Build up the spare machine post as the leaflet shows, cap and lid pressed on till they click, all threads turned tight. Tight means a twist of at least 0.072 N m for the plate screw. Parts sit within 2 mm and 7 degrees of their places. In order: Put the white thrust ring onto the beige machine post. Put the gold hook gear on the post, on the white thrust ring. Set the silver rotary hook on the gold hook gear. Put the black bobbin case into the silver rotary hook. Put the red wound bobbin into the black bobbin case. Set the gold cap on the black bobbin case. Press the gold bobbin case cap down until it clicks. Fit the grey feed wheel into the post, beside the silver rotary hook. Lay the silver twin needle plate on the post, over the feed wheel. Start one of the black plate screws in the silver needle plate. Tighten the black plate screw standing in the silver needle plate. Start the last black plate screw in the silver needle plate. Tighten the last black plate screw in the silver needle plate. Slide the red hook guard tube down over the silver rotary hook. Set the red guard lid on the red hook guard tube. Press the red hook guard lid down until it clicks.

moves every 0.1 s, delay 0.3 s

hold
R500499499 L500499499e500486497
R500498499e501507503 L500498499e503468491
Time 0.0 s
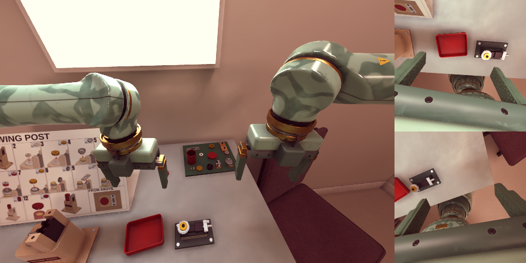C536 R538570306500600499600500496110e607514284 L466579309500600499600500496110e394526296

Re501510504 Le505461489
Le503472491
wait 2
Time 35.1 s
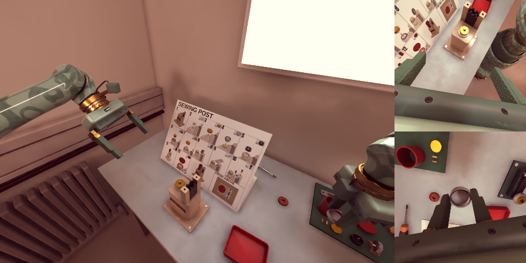C536 R585597299500600500474500403034e637539244 L454571340562575478466500406110e385545290

R443488515
R443489514
R443488515
R443488515
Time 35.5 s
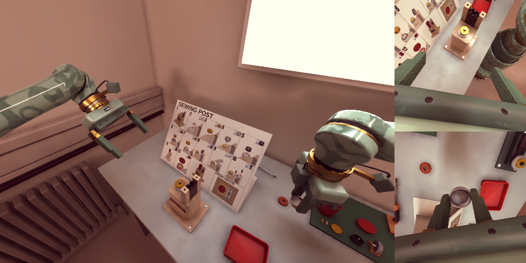C536 R559592305500600499474499403034e624531273 L454571340562575478466500406110e385544290

R443488514
R444488514
R444489515
R443489515500501501500
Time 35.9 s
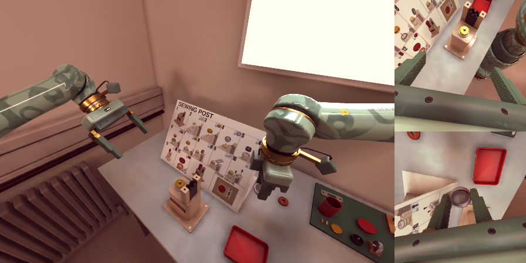C536 R536587311500600499474499403034e606527291 L454571340562575478466500406110e385544290

R443490514
R443492514
R443495514
R445499514
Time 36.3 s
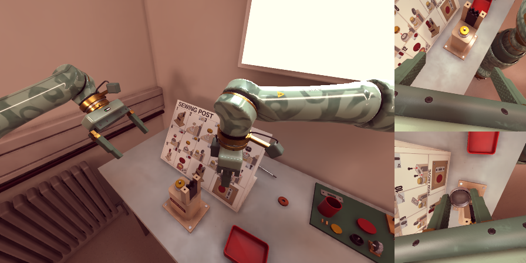C536 R513583317500600498473499404034e584525301 L454571340562575478466500406110e385544290

R450503513
R464513510
R480523506
R492528502
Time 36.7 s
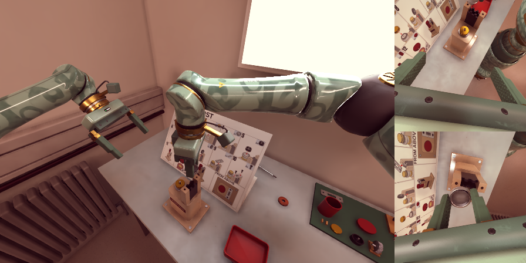C536 R491583323500600498473498404034e562525305 L454571340562575478466500406110e385544290

R498527501
R500517499
R500506499
hold
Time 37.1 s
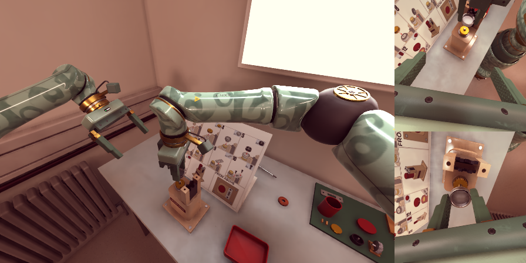C536 R486593325500600499473499404034e556531306 L454571340562575478466500406110e384544290

hold
R500501500
R500504500
R500506500
R500507499
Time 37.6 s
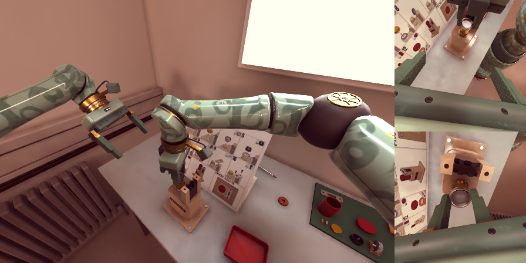C536 R486595325499600499473499404034e556532306 L454571340562575478466500406110e385544290

R500506499
R501504499
hold
hold
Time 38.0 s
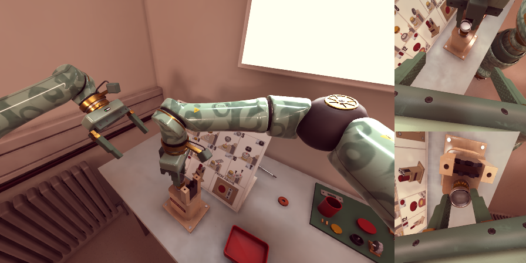C536 R486598325499600499473499404034e556534307 L454571340562575478466500406110e385544290

R500500500
hold
R500500499500500500510
R500499499500500500507
hold
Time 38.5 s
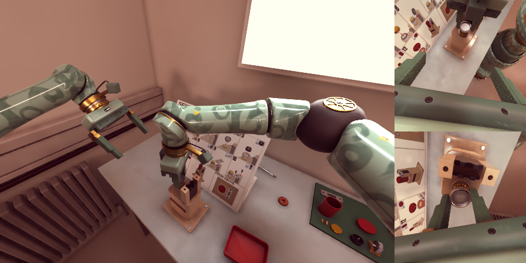C536 R486599325499600499473499404034e556534307 L454571340562575478466500406110e385544290

hold
hold
hold
R500482499e501492499
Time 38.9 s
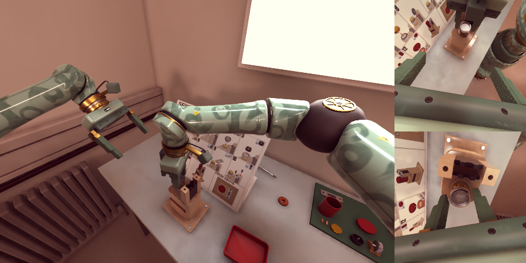C536 R486599325499600499473499404041e556534307 L454571340562575478466500406110e385544290

R503467499500500500495e504483498
R519465495e520481498
R537474491
R550486489
R556497488
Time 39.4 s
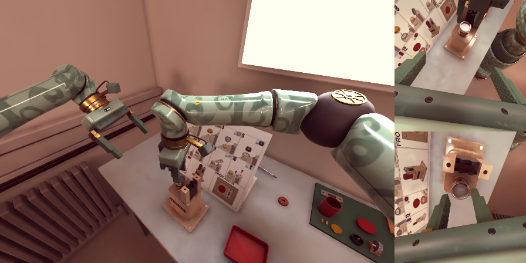C536 R487590325499600499473499404036e557531306 L454572340562575478466500406110e385544290

R558505487
R558508487500500499500
R557511487
R557513487
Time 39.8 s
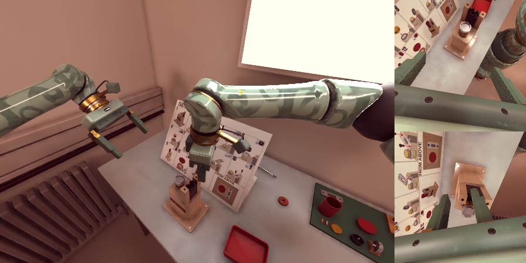C536 R510586320499600499473499404036e581527303 L454571340562575478466500406110e385544290

R557514487
R557514487
R558514487
R557513487500499499500
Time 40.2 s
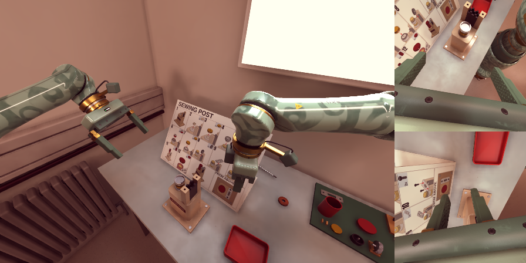C536 R533591315499600500473500404036e603529293 L454571340562575478466500406110e384544290

R557513487
R557514487
R558514487
R557514487
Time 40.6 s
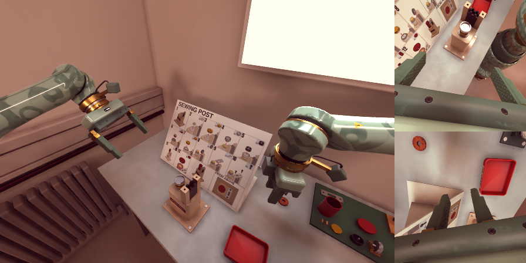C536 R556596310499600500474500403036e621532277 L454571340562575478466500406110e384544290

R557514487
R557514487
R558513487
R558513486
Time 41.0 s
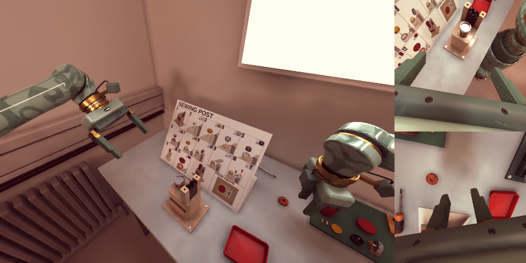C536 R579602305499600500474500403036e633537256 L454571340562575478466500406110e384544290

R557514486
R556515487500499499500
R550521488
R541527490
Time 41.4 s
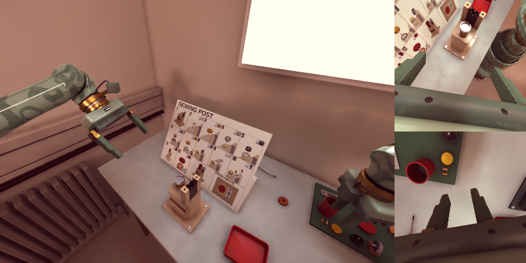C536 R603607300499600501474500403036e638543236 L454571340562575478466500406110e384544290

R526532493
R513531497
R504520499
R501507499500500500500
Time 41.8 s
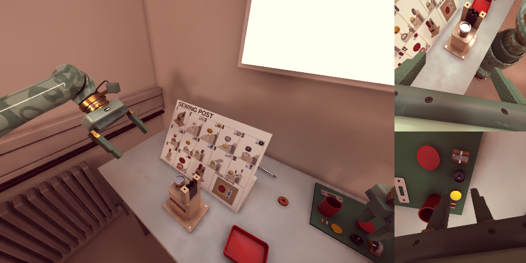C536 R619618297499600501475501403036e638545228 L454571340562575478466500406110e384544290

R500500499
hold
R500501500
R499508499
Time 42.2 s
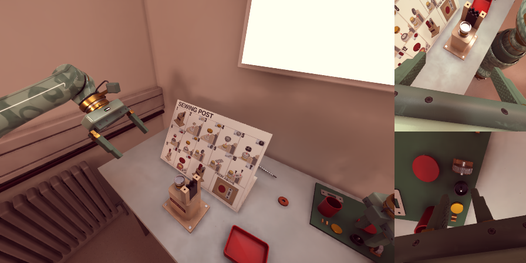C536 R620623296499600501475501403036e638545229 L454571340562575478466500406110e384544290

R499516498
R500518498
R500514499
R500508499
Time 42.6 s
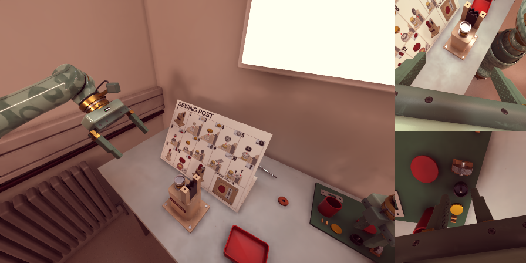C536 R620626296499600501475501403036e638545230 L454571340562575478466500406110e384544290

hold
R500500499500500500500
R500499500500500500464
hold
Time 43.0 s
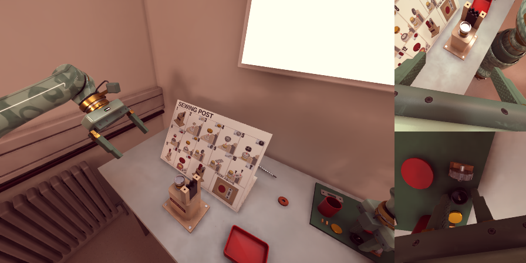C536 R620630296499600501475501403036e638546231 L454571340562575478466500406110e384544290

hold
hold
hold
hold
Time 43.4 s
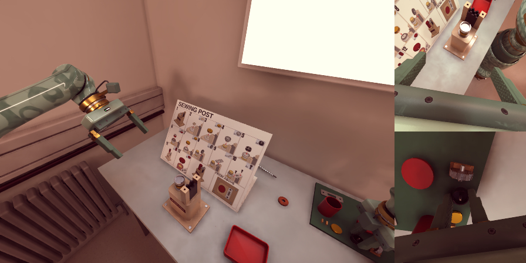C536 R620630296499600501475500403027e638545231 L454571340562575478466500406110e384544290

R499483499
R498466500
R491454502
R482452504
R468459507
R456470510
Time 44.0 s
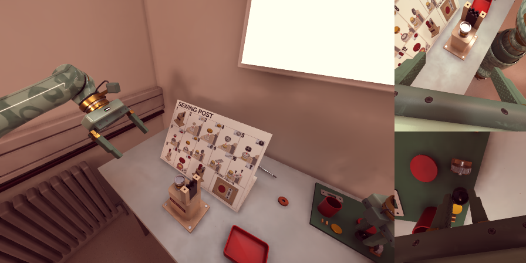C536 R619619296499600501475501403027e638545228 L454571340562575478466500406110e384544290

R448479512
R445484512e496488541
R444487511500501501500e493483544
R445486512e487483548
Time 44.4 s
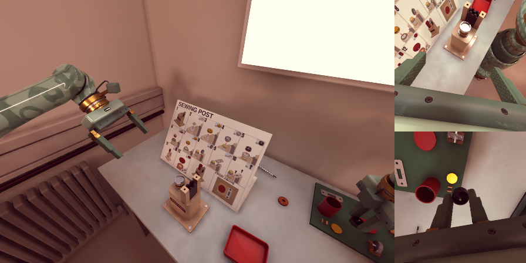C536 R603605300500600501475500403027e638543236 L454571340562575478466500406110e384544290

R445487511
R445486512
R445486512
R445486512
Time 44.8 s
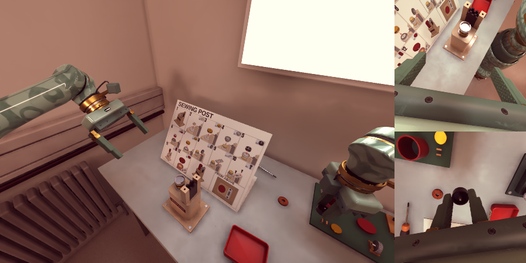C536 R580600304500600500474500403027e633536256 L454571340562575478466500406110e384544290

R444487512
R444487512
R445487512
R445486512
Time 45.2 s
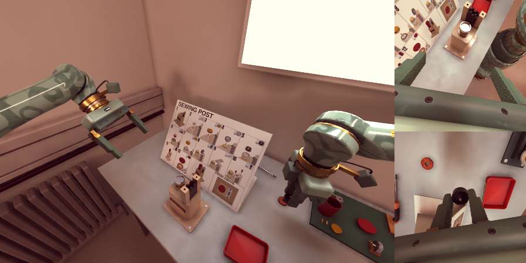C536 R557594309500600500474500403027e622532276 L454571340562575478466500406110e385544290

R445486511500501501500
R445486512
R445487512
R444488512
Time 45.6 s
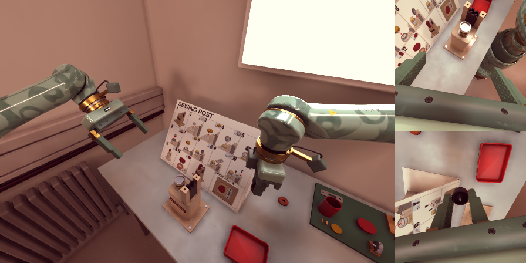C536 R538590314500600500474500403027e609529289 L454571340562575478466500406110e384544290

R444489512
R444491512
R444495513
R446499513
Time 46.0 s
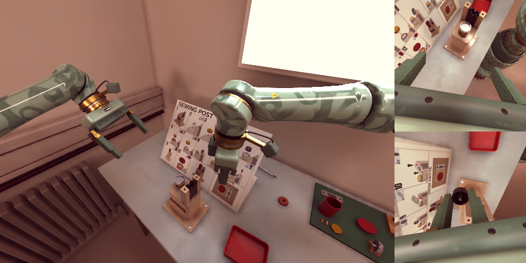C536 R512584319500600499473499404027e583526302 L454571340562575478466500406110e385544290

R455506510
R467514507
R482521505
R493524503
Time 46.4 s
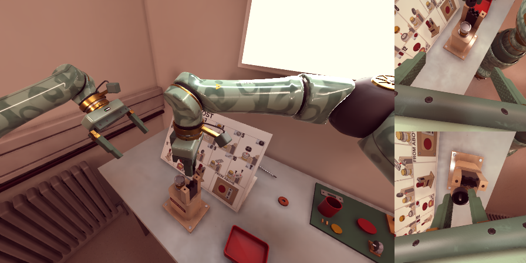C536 R491584323500600499473499404027e561526305 L454571340562575478466500406110e385544290

R499517501
R501506500500500500500
hold
hold
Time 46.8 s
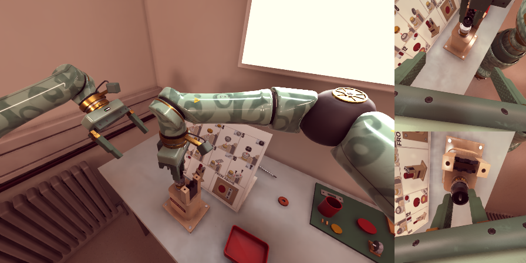C536 R485592325500600499473499404027e556531306 L454571340562575478466500406110e385544290

R500502500
R500503500
R500504500
hold
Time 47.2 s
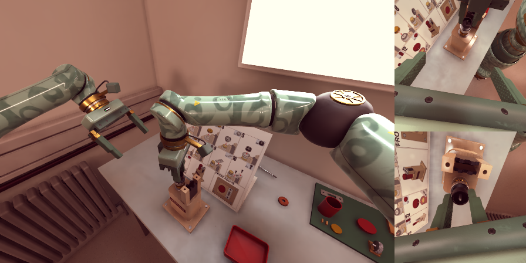C536 R486593325500600499473499404027e556531306 L454571340562575478466500406110e385544290

R500501499
hold
hold
hold
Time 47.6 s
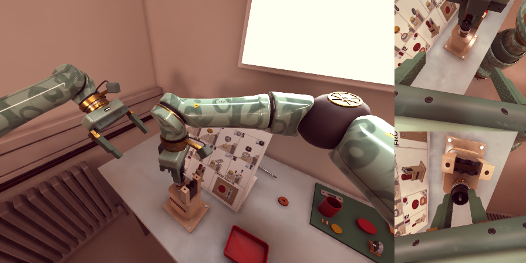C536 R486594325500600499473499404027e556532306 L454571340562575478466500406110e385544290

R501501499
R501502499
R500503500
R500503500
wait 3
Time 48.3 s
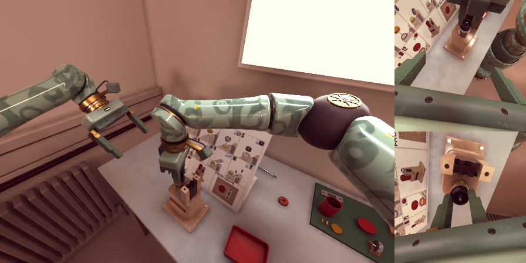C536 R486595325500600499473499404027e556533307 L454571340562575478466500406110e385544290

R500501499
R500503499
R500503500
hold
hold
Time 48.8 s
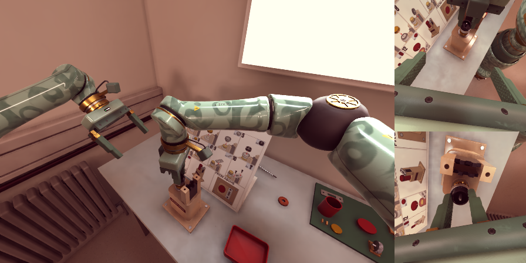C536 R486596325500600499473499404027e556533307 L454571340562575478466500406110e385544290

hold
R500499499500500500510
R500499499500500500507
hold
hold
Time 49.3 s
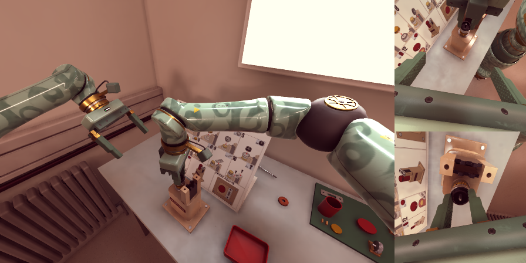C536 R486597325500600499473499404027e556534307 L454571340562575478466500406110e385544290

hold
hold
R501483499
R506469498500500500496
R523469495500496500500
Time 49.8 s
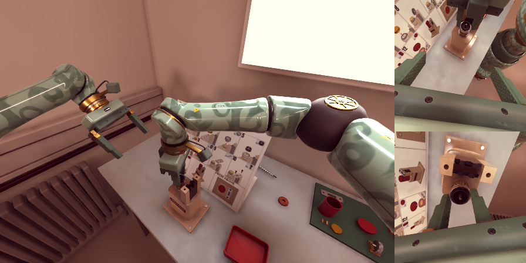C536 R486596325500600499473499404034e556534307 L454571340562575478466500406110e385544290

R541481492500492500500
R553491491500490500500
R556499490500489500500
R555504489499488500500
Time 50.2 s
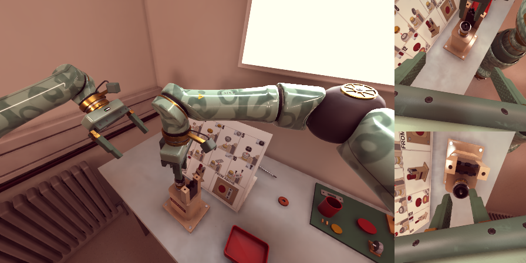C536 R492587324500600499477499403030e565526306 L454571340562575478466500406110e385544290

R554506489499488499500
R555508489500488499500
R556510489500488499500
R556511489499488499500
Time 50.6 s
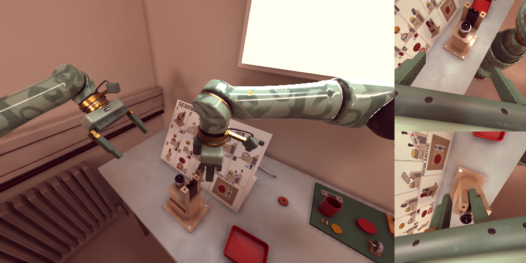C536 R514586320499600500493500400030e587525300 L454571340562575478466500406110e385544290

R557510489499487499500
R557510489500487500500
R557511489500488500500
R557511489500488499500
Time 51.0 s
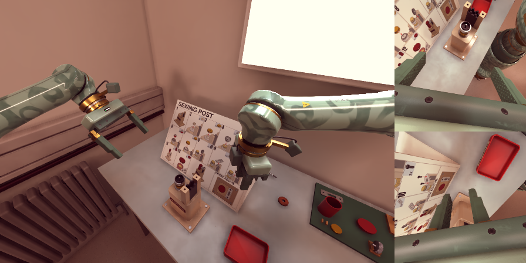C536 R536590316500600500510500400030e607527289 L454571340562575478466500406110e384544290

R557511489500488499500
R556510489499488499500
R557510489499488499500
R557510489500488499500
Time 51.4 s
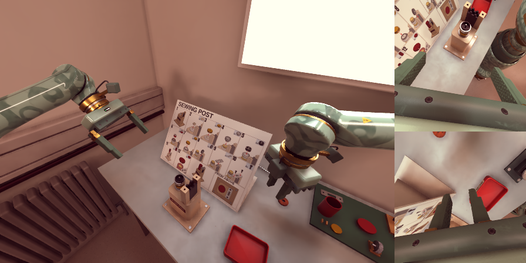C536 R557594312499600500525501403030e620529277 L454571340562575478466500406110e384544290

R557511488500488499500
R557511489500488499500
R557511489499488499500
R557511489499488499500
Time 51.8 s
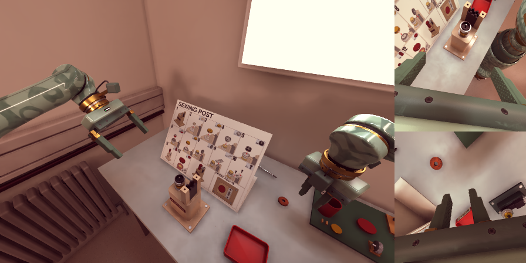C536 R583599307499600500543501410030e634535252 L454571340562575478466500406110e384544290

R557511489500488499500
R557511489500489499500
R557511488500488499500
R557511488499488499500
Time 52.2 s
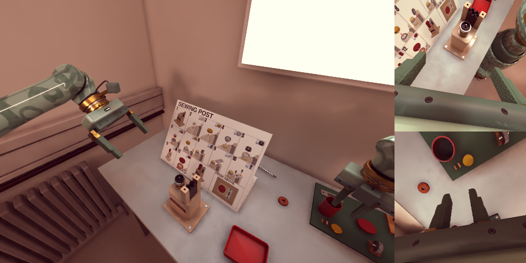C536 R603602304498600500557501418030e638540239 L454571340562575478466500406110e384544290

R554510489499489499500
R538507493500492499500
R521504496500495499500
R512502497500497499500
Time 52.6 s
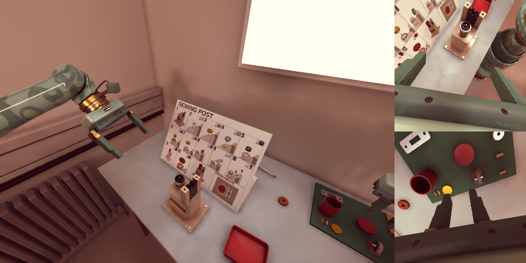C536 R628607299498600500571502430030e638546226 L454571340562575478466500406110e384544290

R510502497500498499500
R510502498500498499500
R509501498500497499500
R508501498
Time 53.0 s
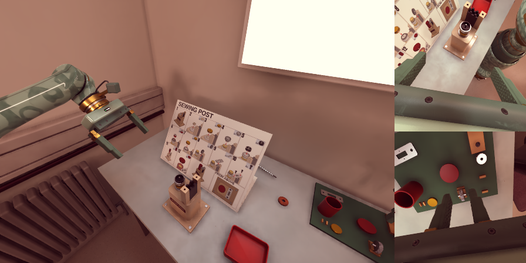C536 R637609297499600501576502435030e638546224 L454571340562575478466500406110e385544290

R509501498500498500500e499503499
R510501497500498500500e500501499
R511501497500498500500e500493500 Le500500500
R510501498500497499500e501487502 Le500500500
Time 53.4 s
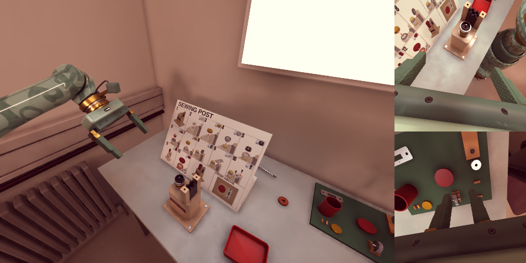C536 R641610297499600501578501437030e638546224 L454571340562575478466500406110e384544290

R508502498e500487503 Le500502500
R508503499500498500500e500488503 Le500501500
R507505498500499500500e500488504 Le500500500
R507506497e500487504 Le500501500
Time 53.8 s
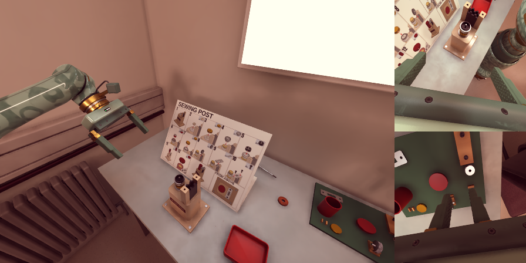C536 R645611296500600501580501440030e638543224 L454571340562575478466500406110e384545290

R508505497500499500500e499485505 Le500500500
R507505499500498500500e499484508
R508505497e498479509
R508505496e497475512
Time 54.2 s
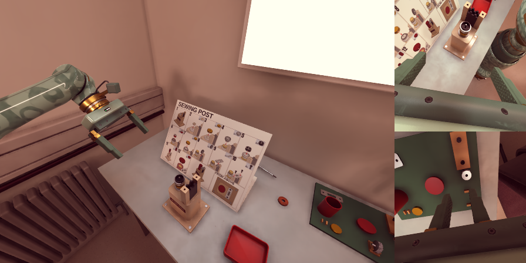C536 R648613295499600501581501441030e638537226 L454571340562575478466500406110e385545290

R505506500500499499500e495472518
R503515502500498500500e497488517
R503525501
R503522499
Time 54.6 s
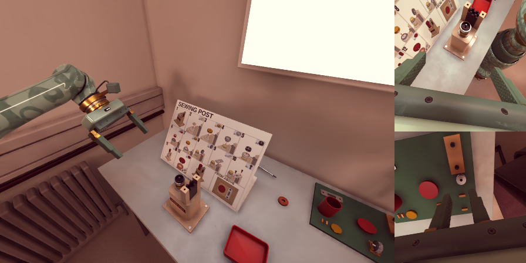C536 R651616294499600501581501442030e637528231 L454571340562575478466500406110e384545290

hold
hold
hold
hold
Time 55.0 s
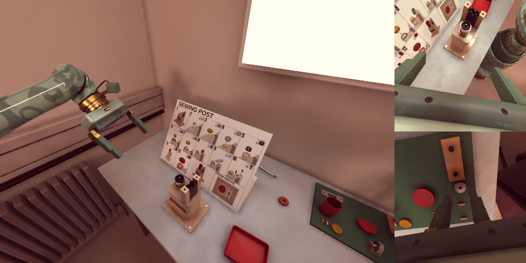C536 R652623295498600501582502443030e637531234 L454571339562575478466500406110e384545290

hold
R500510500
R499519500
R499521500501500501500
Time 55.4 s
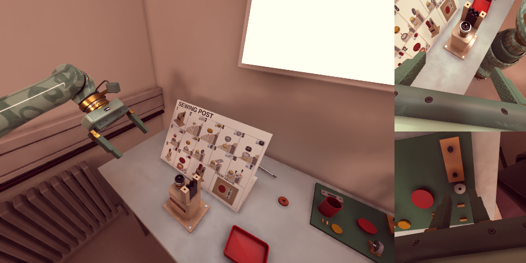C536 R652623295499600501582501443030e637531234 L454571340562575478466500406110e384545290

R500516500
R500508500
hold
hold
